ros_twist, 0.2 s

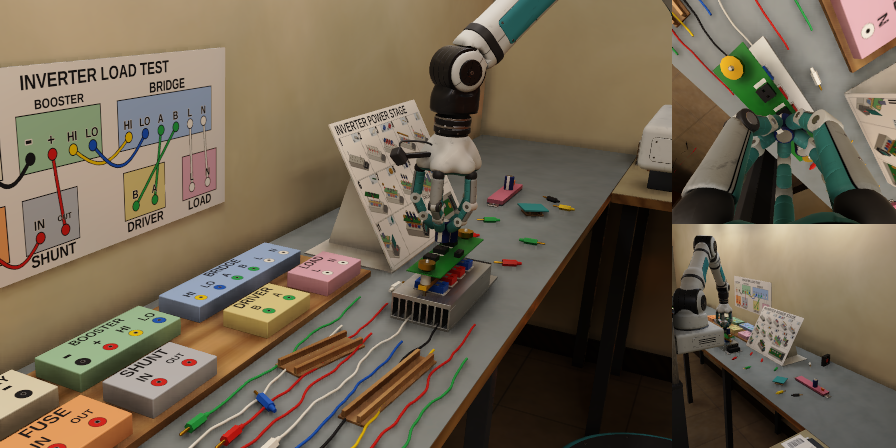R 430 472 144, 0 0 -100, 0 -100 0, 19, tips 0 -16 146, 16 -5 146, 10 15 146, -10 15 147, -16 -5 146. Base. Camera 37 1657 523, 43 -85 -30, -89 -46 5

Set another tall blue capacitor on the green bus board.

twist: {linear: {x: -0.002, y: -0.003, z: -0.012}, angular: {x: 0.13, y: -0.07, z: 0.00}}
gripper: {position: 0.004}
thumb: {thumb_x: 0.000, thumb_y: 0.050, thumb_z: -0.040}
index: {index_x: -0.060, index_y: 0.021, index_z: -0.061}
middle: {middle_x: -0.037, middle_y: -0.053, middle_z: -0.066}
ring: {ring_x: 0.044, ring_y: -0.055, ring_z: -0.069}
little: {little_x: 0.059, little_y: 0.026, little_z: -0.065}
cmd_vel: {linear: {x: 0.000, y: 0.000}, angular: {z: 0.00}}
